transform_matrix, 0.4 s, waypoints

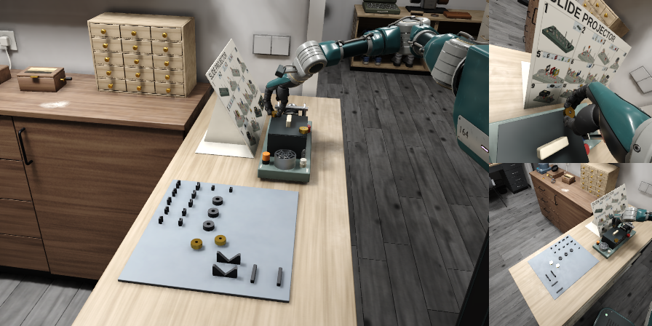R 410 -525 135, 2 1 -100, 57 -82 1, 16, tips 14 34 123, 25 62 125, 7 69 125, -10 43 56, -22 42 51. Base. Camera 672 781 695, -11 -87 -49, -99 12 2
matrix: 0.820 0.572 0.025 0.410 0.572 -0.820 0.006 -0.525 0.024 0.010 -1.000 0.135; gripper: 0.016; thumb: 0.014 0.034 0.123; index: 0.025 0.062 0.125; middle: 0.007 0.069 0.125; ring: -0.010 0.043 0.056; little: -0.022 0.042 0.051
base: 0.000 0.000 0.000

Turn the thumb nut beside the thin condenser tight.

matrix: 0.828 0.561 0.015 0.409 0.561 -0.828 0.006 -0.532 0.016 0.003 -1.000 0.136; gripper: 0.022; thumb: 0.013 0.031 0.124; index: 0.024 0.067 0.125; middle: 0.006 0.073 0.126; little: -0.021 0.041 0.051
base: 0.000 0.000 -0.002
